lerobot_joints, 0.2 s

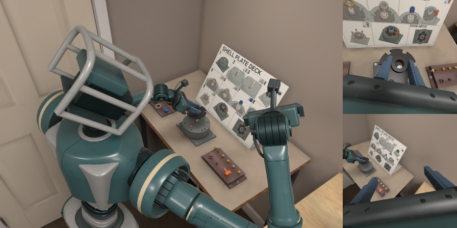R joints 32 82 35 123 -80 92 -5, 350 -360 505, 83 25 -49, 47 -80 38, 110. L joints 42 23 -46 103 -146 64 17, 569 30 143, 63 -46 -62, -59 -81 0, 37. Torso joints 447. Base. Camera -273 -513 1037, 57 46 -68, 63 -78 -1
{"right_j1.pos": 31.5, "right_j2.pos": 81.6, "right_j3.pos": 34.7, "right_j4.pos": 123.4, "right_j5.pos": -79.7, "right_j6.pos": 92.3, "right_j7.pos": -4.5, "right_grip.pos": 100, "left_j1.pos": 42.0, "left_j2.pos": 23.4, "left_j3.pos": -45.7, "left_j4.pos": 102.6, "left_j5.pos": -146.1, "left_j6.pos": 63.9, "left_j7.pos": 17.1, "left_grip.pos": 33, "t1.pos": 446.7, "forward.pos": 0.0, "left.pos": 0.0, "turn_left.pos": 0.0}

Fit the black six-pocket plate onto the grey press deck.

{"right_j1.pos": 31.5, "right_j2.pos": 81.5, "right_j3.pos": 34.8, "right_j4.pos": 123.5, "right_j5.pos": -79.7, "right_j6.pos": 92.4, "right_j7.pos": -4.5, "right_grip.pos": 100, "left_j1.pos": 41.1, "left_j2.pos": 22.7, "left_j3.pos": -46.3, "left_j4.pos": 102.5, "left_j5.pos": -147.5, "left_j6.pos": 63.2, "left_j7.pos": 17.7, "left_grip.pos": 24, "t1.pos": 446.8, "forward.pos": 0.0, "left.pos": 0.3, "turn_left.pos": 0.0}
